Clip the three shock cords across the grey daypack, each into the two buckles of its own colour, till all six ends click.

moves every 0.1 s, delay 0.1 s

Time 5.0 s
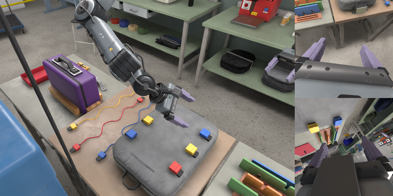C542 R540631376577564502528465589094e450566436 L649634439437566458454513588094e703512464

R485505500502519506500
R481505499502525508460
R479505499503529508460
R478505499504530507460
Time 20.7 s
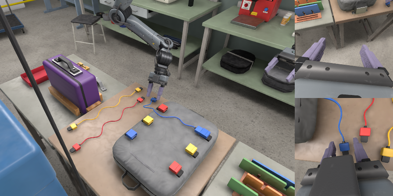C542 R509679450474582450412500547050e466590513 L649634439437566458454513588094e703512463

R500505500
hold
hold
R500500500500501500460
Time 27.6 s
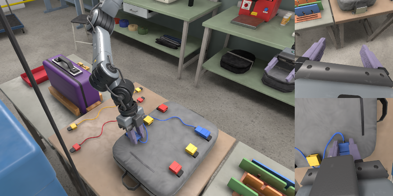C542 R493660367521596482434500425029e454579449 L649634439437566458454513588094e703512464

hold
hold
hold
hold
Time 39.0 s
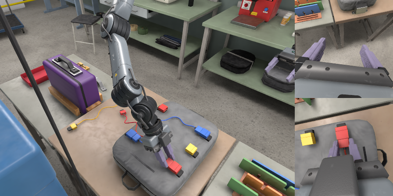C542 R521659342538586466433500425029e471579435 L649634439437566458454513588094e703512464

hold
hold
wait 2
R496494506
R491487515
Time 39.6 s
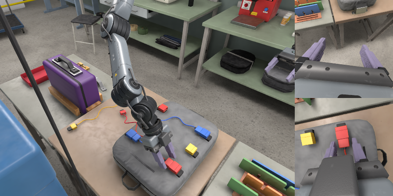C542 R521659343538586466433500425044e471579435 L649634439437566458454513588094e703512464

R483484528500503499500
R478484538499506499506
R474488545499507499500
R474492546499507499500
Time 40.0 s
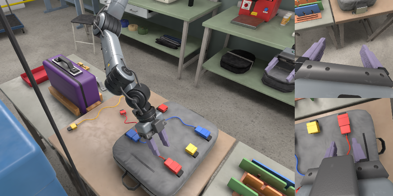C542 R514653353537585463430500428044e459581447 L649634439437566458454513588094e703512463

R473496546500507499500e465494548
R473498547500507499500
R472501547499507499500
R473505547499507499500
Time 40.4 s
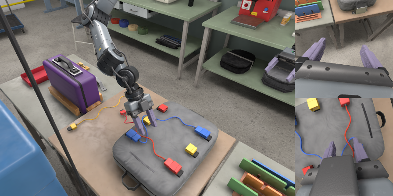C542 R502650374534585459423500437050e443580469 L649634439437566458454513588094e703512463

R473508545499508499500
R473511544499508499500
R474515545499507499500
R474518544499507499500
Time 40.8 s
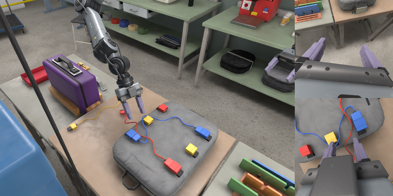C542 R489653394530584454416500446050e432571489 L649634439437566458455513588094e703512463

R475522543499507500500
R476524541499507500500
R478525538499507499500
R479524534499507500500
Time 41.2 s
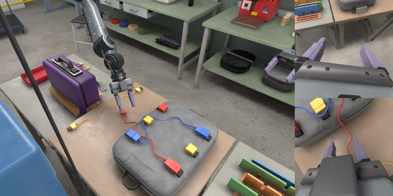C542 R478662413525583450411500455050e428563503 L649634439437566458454513588094e703512464

R484519525499505500500
R491513515500503500500
R496506506
hold
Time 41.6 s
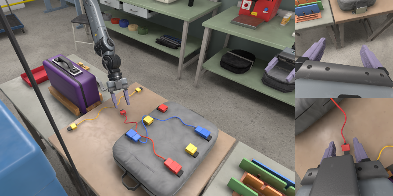C542 R471671424522582447407500462050e429561510 L649634439437566458454513588094e703512464

hold
hold
R500509500
R500519500
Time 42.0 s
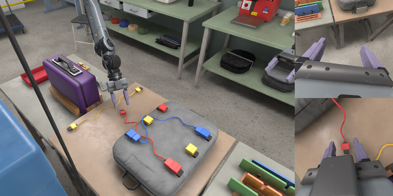C542 R471672425522582447407500462050e429561510 L649634439437566458454513588094e703512464

R501524501
R501524501
R500518501
R500511500
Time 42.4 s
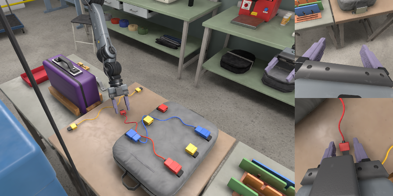C542 R471682425522582447407500462050e434568509 L649634439437566458454513588094e703512464

R499505500
R499502500
hold
R500500500499500500460
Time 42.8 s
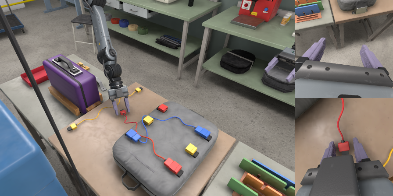C542 R471684425522582447407500462050e436570509 L649634439437566458454513588094e703512464

R500500500499500500460
R500500500500500500460
R500499500500500500460
R500499500500500500470
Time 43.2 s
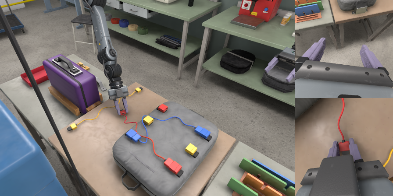C542 R471684425522582447407500462029e436570509 L649634439437566458454513588094e703512464

hold
hold
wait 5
R504493503500499501500
R509484508501498501500
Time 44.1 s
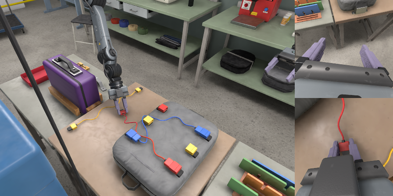C542 R471684425522582447407500462029e436570509 L649634439437566458454513588094e703512464

R515473513503496501500
R522463515504494501500
R528460513504493502500
R532461510504492502500
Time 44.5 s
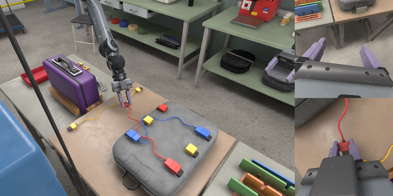C542 R477672430523584451410500457029e430562511 L649634439437566458454513588094e703512464

R535463503505492502500
R537466496505492502500
R540472487504492502500
R541478480504492503500
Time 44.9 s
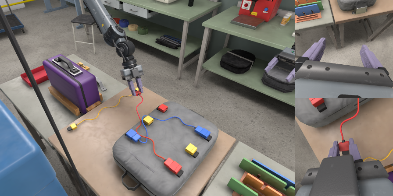C542 R492656432525588460415500447029e426557508 L649634439437566458454513588094e703512464

R540486472504493503500
R538492467504493502500
R537497465505492503500
R536501464505492503500
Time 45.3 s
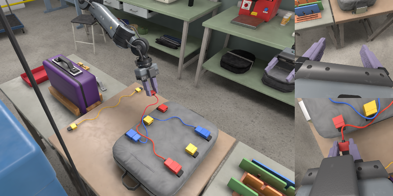C542 R510649421525591468422500438029e436574497 L649634439437566458454513588094e703512464

R535506464504492503500
R533512468504492503500
R526518475503493503500
R519522482502495503500
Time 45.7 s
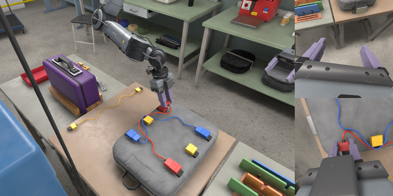C542 R525652406524594477430500429029e454588476 L649634439437566458454513588094e703512464

R510519491501497502500
R503513497
R499507500
hold
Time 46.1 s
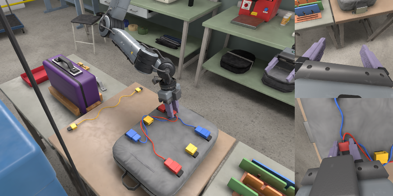C542 R531659400522595480434499425029e460591470 L649634439437566458454513588094e703512464

hold
hold
R499501501
R497502503
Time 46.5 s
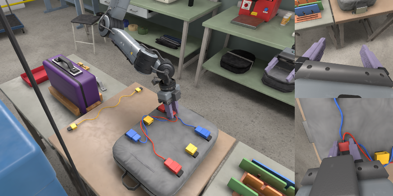C542 R530660401522595480434499425029e460591470 L649634439437566458454513588094e703512464

R494502506
R492501508
R492500508
R492501508
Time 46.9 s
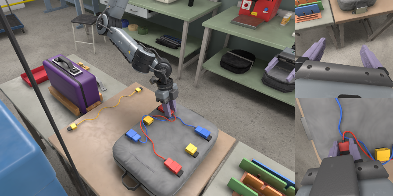C542 R528660403522595479434499425029e458590472 L649634439437566458454513588094e703512464

R490502509502500501500
R490503509502500502500
R488504511503500504500
R485505513
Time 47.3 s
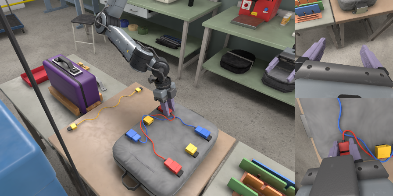C542 R526660405523595480434500425029e455589474 L650633438438566458454513588094e703512464

R488505511503499503500
hold
hold
R493504507502500503500
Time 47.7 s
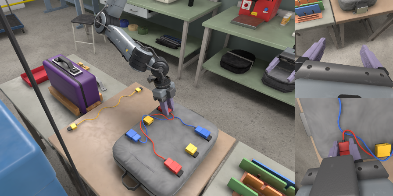C542 R526660405523595480434500425029e454589475 L650633438438566458454514588094e703512464

R497503503501500501500
R499502500
R501502499500500501500
hold
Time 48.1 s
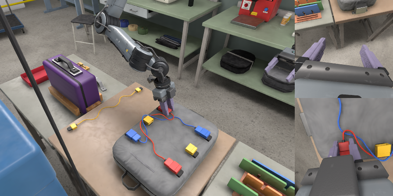C542 R526660405523595480434500425029e455589474 L649634439437566458455513588094e703512463

R501501499500500500500
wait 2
R500501499500500500514
R499501500
hold
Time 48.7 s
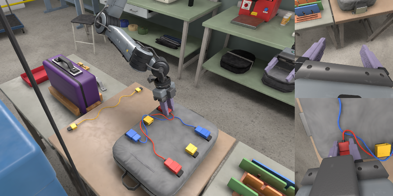C542 R526660405522595480434500425029e456589474 L649634439437566458454513588094e703512464

hold
hold
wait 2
R497492500
R493483500500501500500
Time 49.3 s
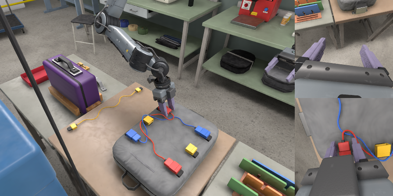C542 R525661405522595480434500425043e455589474 L649634439437566458454513588094e703512463

R481479500499507499500
R469479500499514498507
R460484500499517499500
R458490499498518499500
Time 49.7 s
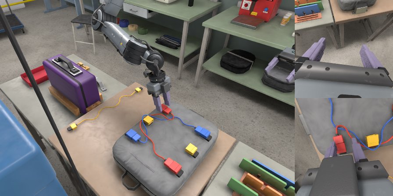C542 R517652405521595477426500433043e450586477 L649634439437566458454513588094e703512463

R457494499498518499500
R456497500498518499500
R456498499497518499500
R456500500498518499500
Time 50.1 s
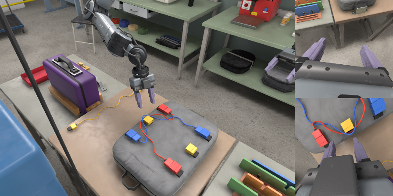C542 R498649404515594469410500455050e440579487 L649634439437566458454513588094e703512464

R456501500498517499500e483480517
R457502500497517500500
R456503500497518500500
R456504501498518500500
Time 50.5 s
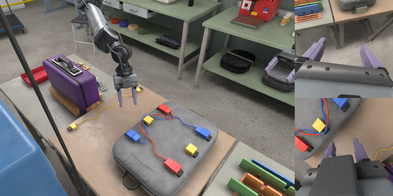C542 R481649404509593463403500478050e433571495 L649634439437566458454513588094e703512464

R456504500498518500500
R456505500497518500500
R457507501497518501500
R457508501498517501500
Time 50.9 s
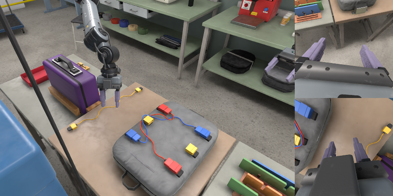C542 R459651404497591458400500509050e430566501 L649634439437566458454513588094e703512464

R457509500498517501500
R458510500498518501500
R459513501498518501500e503504502
R460515501498518501500e504506500
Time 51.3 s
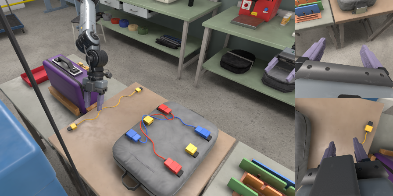C542 R440655404484589458406500535050e431566504 L649634439437566458454513588094e703512464

R460518501498518502500e507510498
R462521501498518502500
R467524501498517501500
R473524501498515502500
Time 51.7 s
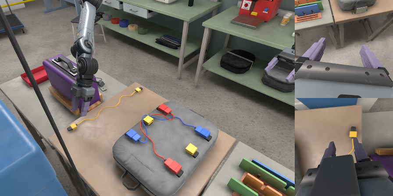C542 R423663404472588462419500559050e434571503 L649634439437566458454513588094e703512463

R482519501499511502500
R491513501499507501500
R495506500
R499502500
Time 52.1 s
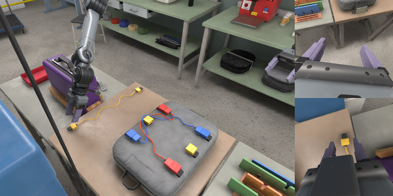C542 R414671404464587465431500572050e439576499 L649634439437566458454513588094e703512463

hold
hold
R500509500
R500518500
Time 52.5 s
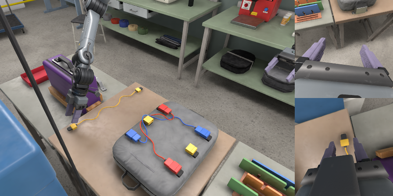C542 R414672404463586465432500573050e439576499 L649634439437566458454513588094e703512463

R501523500
R501524500
R500519500
R500511500
